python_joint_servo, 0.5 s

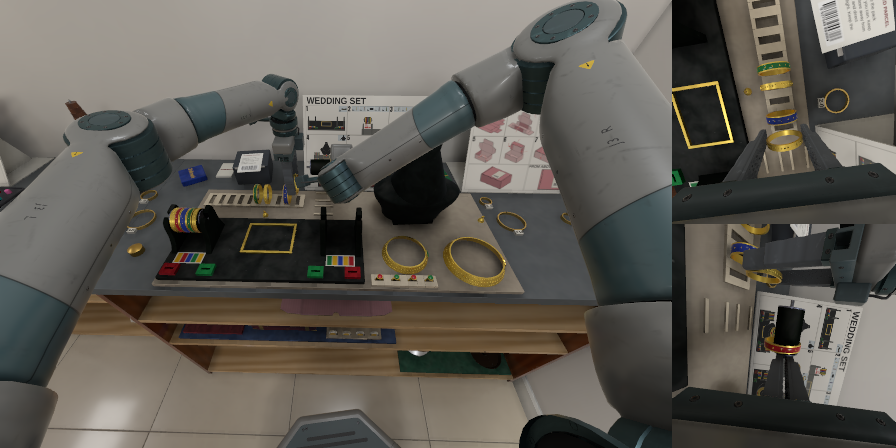R joints 111 16 -127 114 -146 79 35, 741 -89 149, 87 -12 -47, 47 -6 88, 4. L joints 93 8 -96 54 -85 88 -53, 766 55 85, 0 0 -100, 99 -14 0, 62. Torso joints 673. Base. Head -6 46. Camera 138 -9 549, 69 -8 -72, -11 -99 0
right.servo_j([1.931, 0.283, -2.223, 1.986, -2.547, 1.370, 0.606])
right.gripper.move(0.004)
left.servo_j([1.625, 0.146, -1.667, 0.935, -1.480, 1.527, -0.926])
left.gripper.move(0.062)
torso.move(0.673)
base.move(0.000, 0.000, 0.000)
head.move(-0.108, 0.799)

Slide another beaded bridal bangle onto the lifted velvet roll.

right.servo_j([1.931, 0.284, -2.223, 1.986, -2.548, 1.369, 0.606])
right.gripper.move(0.000)
left.servo_j([1.700, 0.043, -1.634, 0.852, -1.439, 1.609, -0.894])
left.gripper.move(0.057)
